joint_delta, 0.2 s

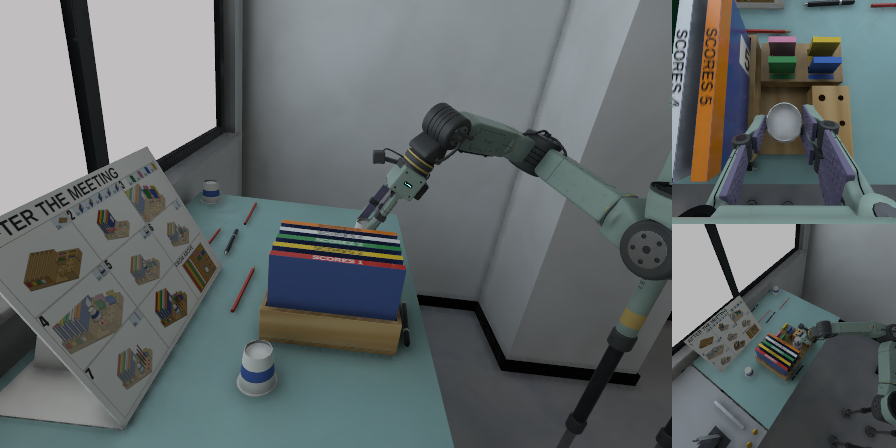R joints 71 101 -74 113 -92 79 43, 761 -94 934, 47 1 -88, 3 -100 0, 42. Torso joints 580. Base. Camera 813 675 1269, 2 -91 -41, -99 -7 10

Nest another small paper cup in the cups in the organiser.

R502491486509486491505499 B500500500
